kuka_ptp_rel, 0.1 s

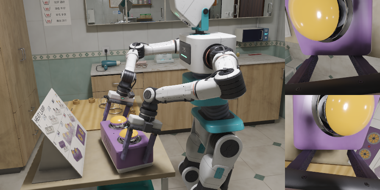R joints 88 5 -106 83 -112 71 -19, 529 30 73, 36 0 -93, 91 23 35, 85. L joints 79 74 -98 118 -123 68 -26, 451 379 68, 34 15 -93, -92 -18 -36, 85. Torso joints 387. Base. Camera 519 1317 625, -11 -95 -30, -99 13 -4

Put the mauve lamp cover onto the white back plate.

R: PTP_REL {A1 0.00, A2 0.13, A3 -0.07, A4 0.41, A5 -0.22, A6 -0.01, A7 0.35}
R: GRIP(85.1)
L: PTP_REL {A1 -0.10, A2 0.12, A3 -0.02, A4 0.24, A5 -0.25, A6 -0.03, A7 0.20}
L: GRIP(84.6)
